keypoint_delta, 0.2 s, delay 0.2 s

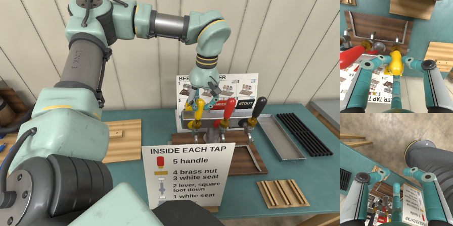R 445 301 -5, 0 100 0, -99 0 -12, 35, tips 0 -25 147, 22 13 147, -22 13 146. L 103 359 440, 0 100 0, -76 0 -65, 26, tips 0 22 146, 19 -10 147, -18 -10 147. Base. Head 45 42. Camera 671, 0 67 74, 100 0 0

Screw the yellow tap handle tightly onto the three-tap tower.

R500500500t500500500i500500500m500500500 L500500500522501477477501523t500504500i503498500m497498500 B500500500
